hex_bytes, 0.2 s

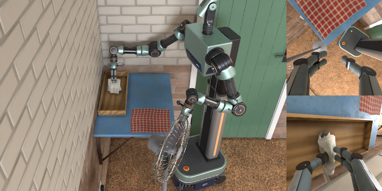R -237 1397 1928, 0 88 -48, -1 -48 -88, 8, tips 0 -19 145, 12 5 147, -12 6 147. L 256 1380 1453, -12 98 12, 67 -1 74, 36, tips 0 27 146, 12 -26 147, -12 -26 146. Base. Camera 2322, 0 63 78, 100 1 0

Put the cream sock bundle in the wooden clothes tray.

8016AC7F582681280CFF3800800800800800800800800800800800800800800800B5B800800800800800800800800800800800800
